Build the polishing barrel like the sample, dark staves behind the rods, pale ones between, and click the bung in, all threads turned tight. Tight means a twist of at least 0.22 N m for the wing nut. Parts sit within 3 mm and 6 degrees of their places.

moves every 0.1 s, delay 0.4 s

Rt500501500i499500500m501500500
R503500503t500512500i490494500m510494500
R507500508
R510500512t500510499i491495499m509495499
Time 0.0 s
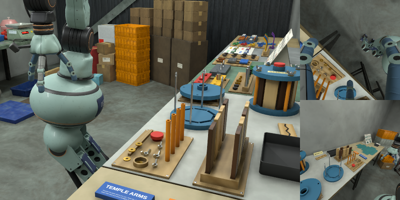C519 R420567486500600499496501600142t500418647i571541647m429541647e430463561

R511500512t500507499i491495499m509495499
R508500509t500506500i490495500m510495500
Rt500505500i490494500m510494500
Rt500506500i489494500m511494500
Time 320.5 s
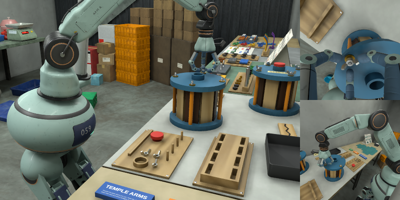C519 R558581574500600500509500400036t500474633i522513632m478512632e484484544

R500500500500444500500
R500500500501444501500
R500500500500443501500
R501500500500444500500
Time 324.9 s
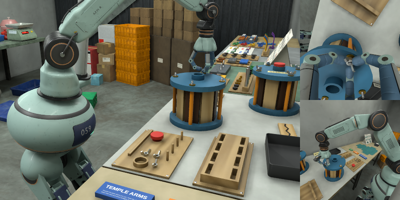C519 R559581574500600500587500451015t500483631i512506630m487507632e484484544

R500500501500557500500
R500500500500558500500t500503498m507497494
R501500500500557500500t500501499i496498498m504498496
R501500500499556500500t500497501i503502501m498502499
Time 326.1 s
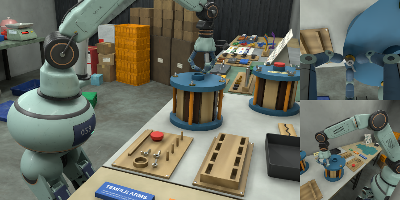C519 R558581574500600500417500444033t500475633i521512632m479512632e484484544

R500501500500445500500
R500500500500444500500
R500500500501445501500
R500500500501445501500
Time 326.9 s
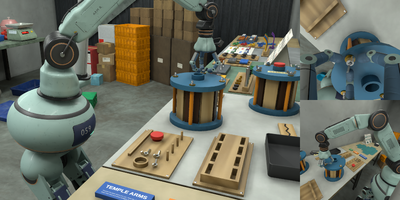C519 R558581574500600500524500403035t500474633i522513633m478513633e484484544

R500500500501445500500
R500500500501444500500
R500500500500444500500
R500500500500445500500
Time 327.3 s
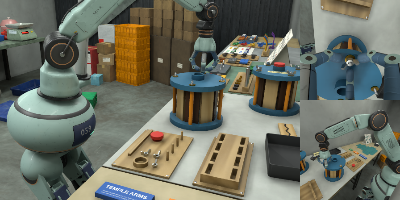C519 R558581574500600500587500451035t500474633i522513633m478513633e484485544

R500500500500445501500
R500500500500445501500
R500500500500444500500
R500500500500444500500
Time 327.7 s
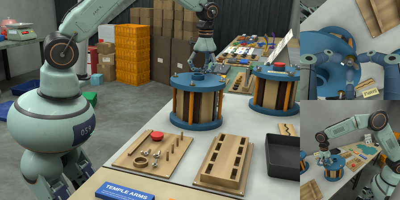C519 R558581574500600500595500532035t500474633i522513633m478513633e484484544

R500500500500444501500
R500500500500445501500
R500500500501445500500
R500500500501445500500
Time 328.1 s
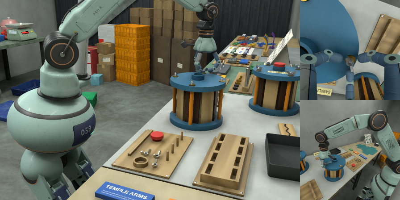C519 R558581574500600500541500591035t500474633i522513633m478512633e484485544

R500500500500445500500t500504500i497498500m504498500
R500500500500444500500t500505500i495497500m505498500
R500500500500446500500i500499500m505497500
R501500500500463500500t500504500i501500499m505497500
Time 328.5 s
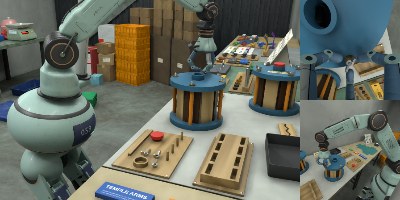C519 R558581574500600500462500592035t500474633i522513633m478513633e484485544

R501500500500485500500t500503500m504497500
Rt500503500
Rt500499500i499500500m501500500
Rt500501498i495497498m504498497
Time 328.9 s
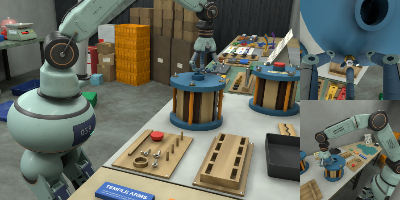C519 R558581574500600500407500538027t500479633i520512633m482510633e484485545

R499500500500502500500t500505497i491495496m508496495
R500500500500520500500t500508495i488493493m511494492
R500500500500543500500t500505497i493496496m507496495
R500500500500556500500t500503499i495499498m506496496
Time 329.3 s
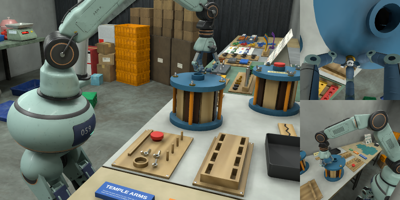C519 R559581574500600500405500532024t500481633i521512632m486508633e484485544

R500500500500560500500i494501498m507494495
R500500500499559500500t500503499i493501498m508494495
R500500500499560500500t500504498i491500496m509493493
R500500500500560500500
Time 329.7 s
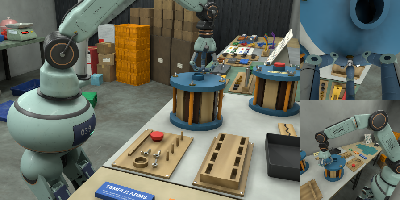C519 R558581574500600500435500576014t500486630i516506630m489507631e484485544

R500500500500561500500t500503498i492501497m508494494
R500500500500559500500t500502499i493502498m507494495
R500500500500559500500i494503498
R500500500499560500500t500501499i495504498m506494495
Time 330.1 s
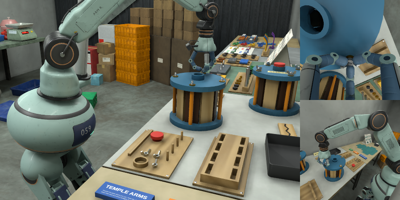C519 R558581574500600500507500600014t500486630i515506630m489507631e484485545

R500500500499561500500t500501500i496504499m506495496
R500500499500559499500t500500499m505495496
R500500499500560499500t500499500
R500500499500560500500i497504499
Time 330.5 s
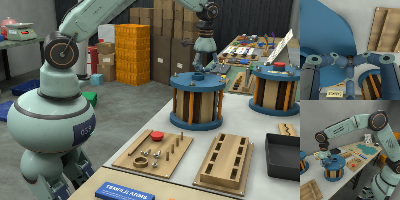C519 R558581574500600500588500548014t500486631i515507630m488507632e484485544

R500500500500560500500t500501500i496504499m507494495
R500500500500560500500t500502499i494503498m508493494
R500500500500560500500t500503499i493503498m509493493
R500500499499560500500
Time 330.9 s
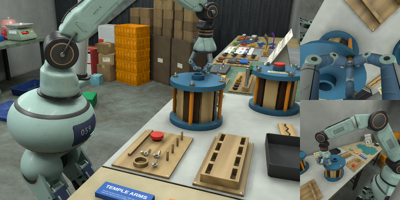C519 R558581574500600500593500462015t500485631i515507630m488507632e484484544

R500500499499560499500i494503498m508494494
R500500500499560499500t500502499m507494494
R499500500500560500500t500501499i497501498m506495495
R499500500500559500500i498501499m503498498
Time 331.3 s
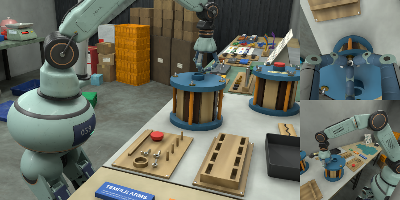C519 R559581574500600500529500404014t500485631i515507631m488507632e485485544

R500500500499559499500t500499500i501500500m499500500
R500500500499540499500t500497500i502502500m497501500
R500500500500517500500t500495500i504503500m495502500
Rt500492501i507507501m491506501
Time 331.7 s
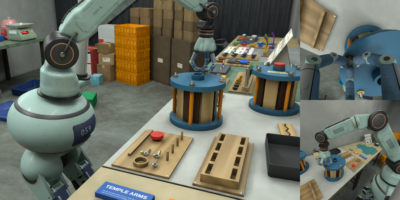C519 R559581574500600500443500418014t500485631i515507630m488507632e484485544

Rt500493501i508508502
Rt500495501i507508502
Ri502502501
R500500500500491500500t500499501i498499501
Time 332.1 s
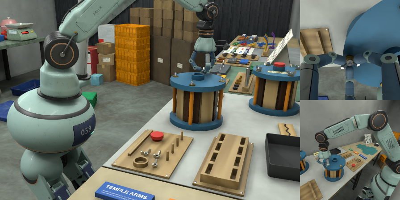C519 R559581574500600500418500443021t500481631i518508630m485508632e484485544

R500500500500470500500
R500501500500452500500i498498500
R500501500500444500500
R500501500501444500500
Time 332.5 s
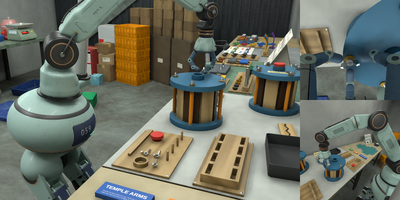C519 R559581574500600500421500439037t500475632i524515633m478513633e484485544

R500500500501443501500
R500500500500443501500
R500500500500444500500
R500500500501443500500
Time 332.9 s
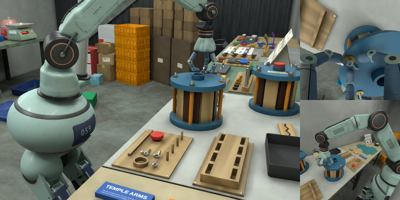C519 R559582574500600500486500401035t500474633i523513633m478513633e484484544

R500500500501443500500
R500500500500444500500
R500500500500444500500
R500500500500444501500
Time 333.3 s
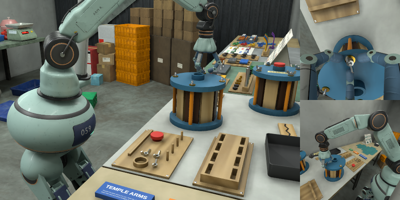C519 R558581574500600500565500424035t500475633i523513633m478513633e484485544

R500500500500443501500
R500500500500444501500
R500500500501443500500
R500500500501443500500
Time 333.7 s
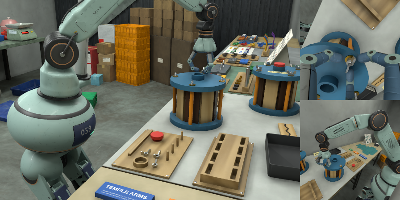C519 R558581574500600500600500497035t500475633i523513633m478513633e484485544

R500500500500443500500
R500500500500444500500
R500500500500444501500
R500500500500444501500
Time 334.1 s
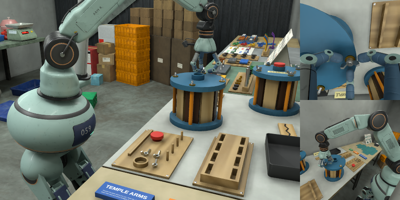C519 R558582574500600501576500565035t500475633i523513633m478513633e485485544

R500500500500443500500
R500500500501442500500
R500500500501443500500
R500500500500443500500t500505500i495498500m504497500
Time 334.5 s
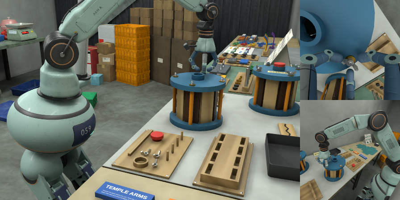C519 R558581574499600500503500600035t500475633i523513633m478513633e485485544

R500500500500443500500m501500500
R500500500500452500500i495498500
R500500500500475500500t500503500i496497500m499501500
R500500500500492500500t500503500i496497500m499500500
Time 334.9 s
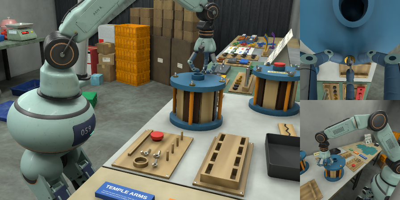C519 R559582574500600500427500568035t500475633i522513633m478513633e485485544

R500500500t500503500
Rt500499499i499499499m502499499
Rt500502498i495497497m506497497
R500500500500509500500t500505496i491495494m510494495
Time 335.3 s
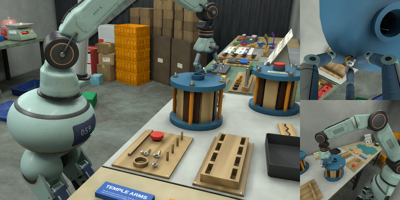C519 R558582574500600500402500520026t500481633i516510633m478513633e485485545

R500500500500530500500t500507496i489493493m511493494
R501500500500549500500m508495496
R501500500500556500500t500505498i492495495m506495497
R501500500499558500500t500506498
R501500500499556500500i492494495
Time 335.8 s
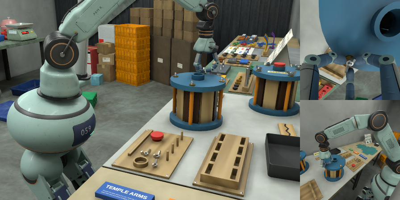C519 R558582574500600500403500524018t500484631i512508631m483510630e484485544

R501500500500556500500m502495498
R501500500500557499500t500504499i494495497m500496500
R501500499499558500500t500503499i496496497m498497500
R501501499500557500500t500502499i498497498m497498501
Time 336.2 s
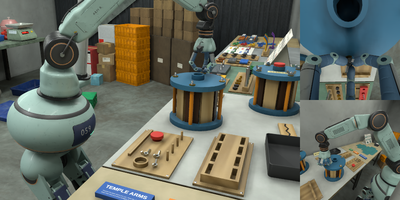C519 R558581574500600500448500585012t500486630i510507631m489509629e484485544

R501501499500558500500t500501499i499498498m496498501
R501501499500557500500i499499499m496498502
R500501499499558500500t500500501i500499500m496499502
R500501498499557500500
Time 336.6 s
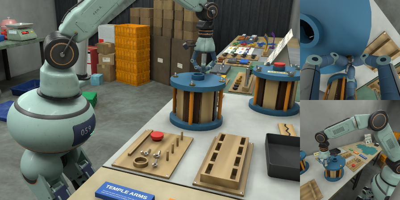C519 R558581575500600500538500592012t500486631i510507632m488509630e484485544

R500501498500556500500t500499501
R499501499500556499500
R499501499500557500500
R499501499500558500500i501500500
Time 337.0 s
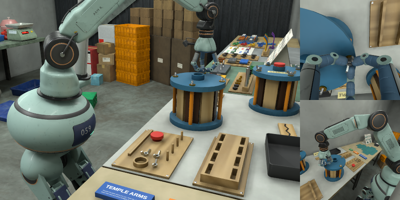C519 R559581575500600500595500532013t500486632i510507631m487510631e485485545

R499501499499557500500m498499500
R498501500499558500500
R499501500500557500500i499500500
R499500500500558499500t500501500m499498500
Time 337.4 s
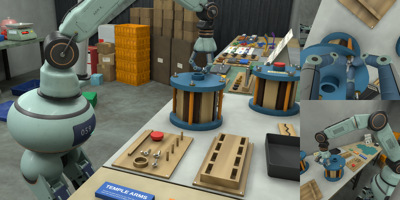C519 R559581574500600500592500461014t500485632i511506632m486510632e485485544

R499500500499557499500i498499500m500498500
R499500501499556500500
R499501501500557500500i499500500m500499500
R499501501500557500500t500499500i500500499m499500500
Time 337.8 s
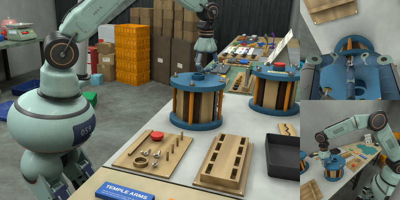C519 R559581574500600500533500405015t500485632i511506632m486511631e485485544

R499500501499548500500t500498500i502501500m498501500
R500501501499527500500t500496500i504502500m496501500
Rt500491500i509505500m491503500
R500500501i509505500m488503501
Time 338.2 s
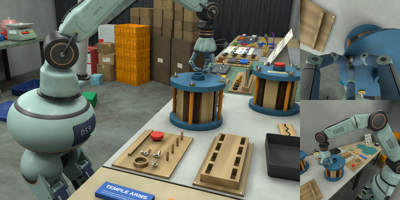C519 R559581574500600500451500413014t500485632i511506632m486511632e484485544

Rt500494500m488502501
Ri504502501m492501501
Ri502501501m501498501
Rm504498500
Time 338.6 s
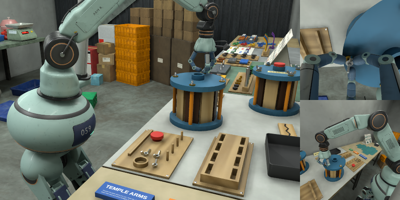C519 R559582574500600500418500443022t500481632i515508632m484514631e485485544

R500500500500492500500m505498500
R500500500501471500500
R500501500501453500500
R500501500500446500500
